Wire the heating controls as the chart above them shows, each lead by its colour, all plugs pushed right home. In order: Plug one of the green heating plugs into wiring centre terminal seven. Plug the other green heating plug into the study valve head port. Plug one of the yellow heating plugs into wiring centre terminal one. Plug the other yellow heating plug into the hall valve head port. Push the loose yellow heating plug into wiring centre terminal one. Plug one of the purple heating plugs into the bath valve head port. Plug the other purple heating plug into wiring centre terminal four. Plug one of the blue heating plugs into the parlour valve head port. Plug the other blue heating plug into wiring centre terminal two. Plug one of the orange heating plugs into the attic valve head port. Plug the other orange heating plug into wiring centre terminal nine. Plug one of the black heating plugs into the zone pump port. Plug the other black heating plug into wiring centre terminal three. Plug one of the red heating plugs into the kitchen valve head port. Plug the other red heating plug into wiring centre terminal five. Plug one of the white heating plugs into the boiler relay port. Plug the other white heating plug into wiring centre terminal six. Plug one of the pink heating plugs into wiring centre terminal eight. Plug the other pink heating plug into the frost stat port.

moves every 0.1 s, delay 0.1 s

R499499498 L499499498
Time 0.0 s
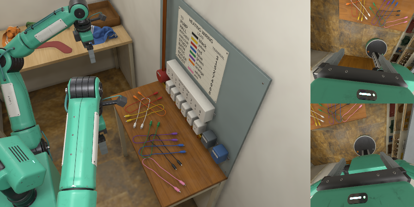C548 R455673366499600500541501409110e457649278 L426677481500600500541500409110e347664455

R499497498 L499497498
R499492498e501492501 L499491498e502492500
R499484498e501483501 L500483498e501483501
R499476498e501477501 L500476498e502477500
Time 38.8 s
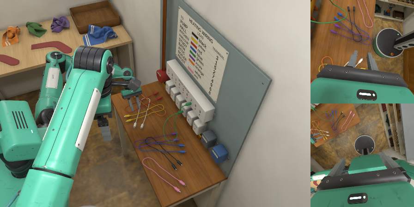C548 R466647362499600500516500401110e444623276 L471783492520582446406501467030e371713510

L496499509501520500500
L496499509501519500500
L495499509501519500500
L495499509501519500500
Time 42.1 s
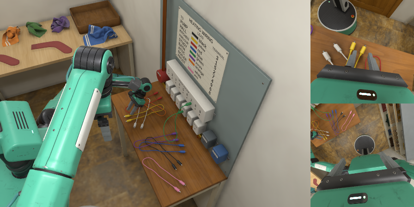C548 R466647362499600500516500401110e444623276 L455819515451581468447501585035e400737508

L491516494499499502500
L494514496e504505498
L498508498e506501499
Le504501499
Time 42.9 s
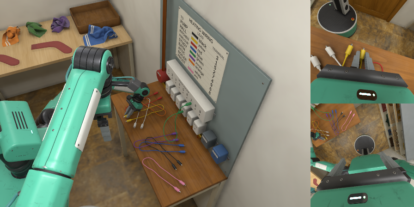C548 R466647362499600500516500401110e445623277 L451826514449579466445500584014e401739507

hold
hold
hold
L501485496499499499500
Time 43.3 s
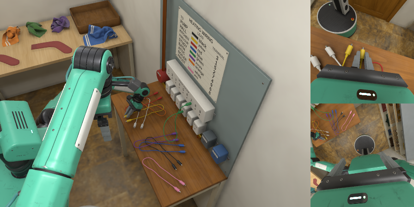C548 R466647362499600500516500401110e445623276 L451826514449579466445500584013e401739507

L503469496500497499500
L508460499500491500500
L513463499500485500500
L518467499500481500500
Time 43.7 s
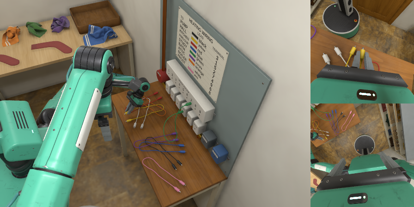C548 R466647362499600500516500401110e444623276 L454814513453579462438501579014e398735509

L519471499500480500500
L519473498499480500500
L518473498499481500500
L518473498500481500500
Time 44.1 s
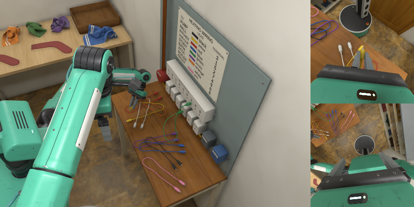C548 R466647362499600500516500401110e444623276 L463801513467579448416501555013e397732509

L519473498500481500500
L519473499500480500500
L518473499500480500500
L518472499500480500500
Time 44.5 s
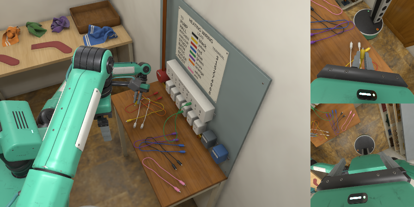C548 R466647362499600500516500401110e444623276 L470792513481579442406501533013e397730510

L519472498500480500500e499491502
L519471498500480500500
L519470498500480499500
L518467497500481499500
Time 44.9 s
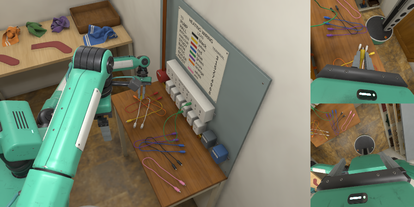C548 R466647362499600500516500401110e444623276 L480779513500579439400501501013e394726511

L518464497499481500500
L518460497500480500500
L518457496500480500500
L518454496500481500500
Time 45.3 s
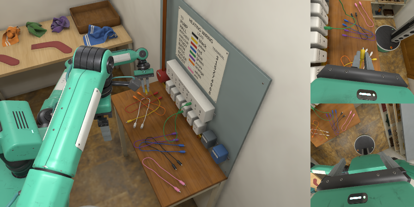C548 R466647362499600500516500401110e444623276 L487763512517579441404501473013e391722511

L518451496500481500500
L517449496500481500500
L517448495500481499500
L516449495500481499500
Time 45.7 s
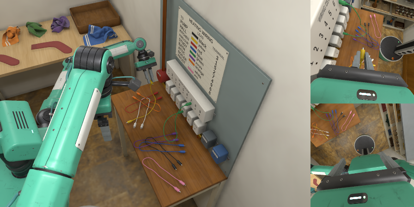C548 R466647362499600500516500401110e444623276 L494745511531579447413501450013e390720511

L515450495500482500500e508491501
L512453495500485500500
L509457496500488500500
L505464496500490500500
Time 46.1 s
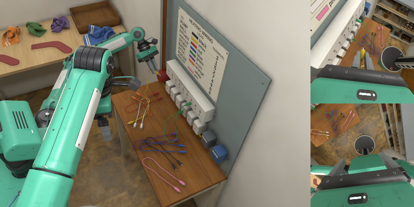C548 R466647362499600500516500401110e444623276 L500723509544578456429501430013e394716511

L503469496500493500500
L501471496500494500500
L500473497500495500500
L499474497500495500500
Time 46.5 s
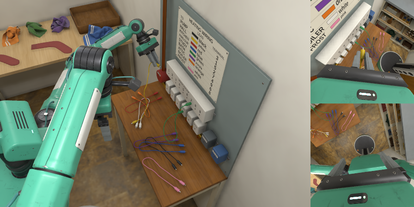C548 R466647362499600500516500401110e444623276 L501713509548578460435500424013e396715511

L500474496500495499500
L500474496500495500500
L500474496500495500500
L500474497500495500500
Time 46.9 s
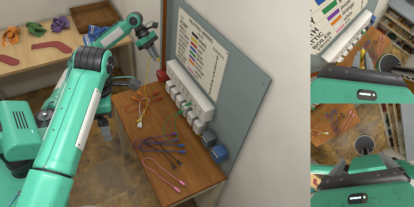C548 R466647362499600500516500401110e444623276 L502701508551578464442500419013e401712510

L500476497500495500500
L500483495500492500500
L501492492501489500500
L502495491501485499500
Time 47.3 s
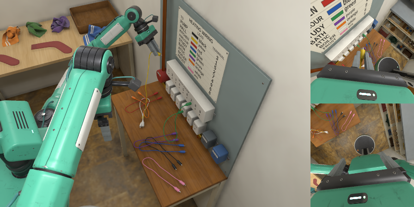C548 R466647362499600500516500401110e444623276 L502695507554578469450500414013e403711510

L503495490500483499500
L503495490500482500500
L503496490500483500500
L503496489500483500500e498497500
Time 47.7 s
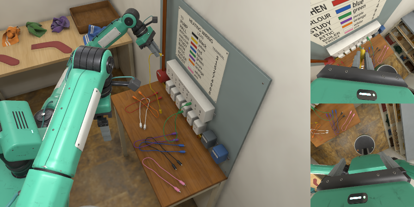C548 R466647362499600500516500401110e444623276 L504693503561578485475500403013e401711510

L503495489500482500500
L502494490500482500500
L502495490500483500500
L503496490500483500500
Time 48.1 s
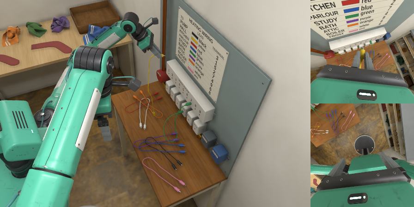C548 R466647362499600500516500401110e444622276 L505692499563578498497500400013e401709510

L504495489500482500500
L503495489500482500500
L503495490500483500500
L502496491500485500500
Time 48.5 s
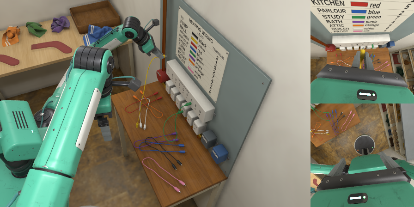C548 R466647362499600500516500401110e444622276 L507691496561578514523499403013e406708509

L501496492500487500500
L500497495
hold
L499499499500500500500
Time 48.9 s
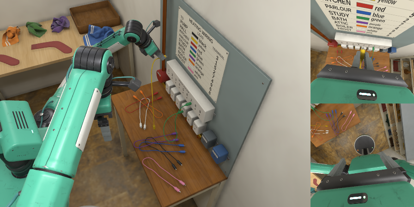C548 R466647362499600500516500401110e444622276 L508690494558578522537499407013e411707508

hold
hold
hold
hold
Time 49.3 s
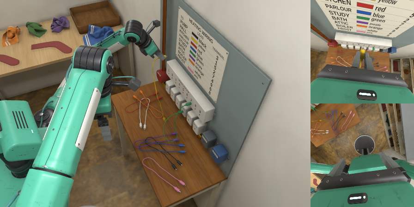C548 R466647362499600500516500401110e444622276 L508690494558578522537499407013e411707508

L499498498
hold
hold
hold
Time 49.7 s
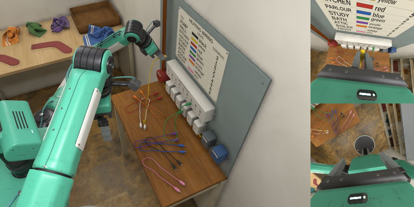C548 R466647362499600500516500401110e444622276 L508690494558578522537499407013e411707508

hold
hold
hold
hold
